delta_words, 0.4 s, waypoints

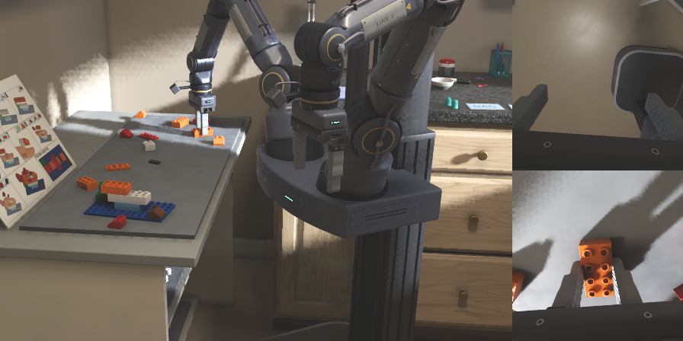R -171 601 2025, 0 100 0, -44 0 90, 30. L 108 390 1056, 0 100 0, -41 0 91, 110. Base. Camera 632, 0 34 94, 100 -1 0

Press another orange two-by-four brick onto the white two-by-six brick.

R left 10 up 40 near 50 tipaway 0 close 30 L right 0 B500500500
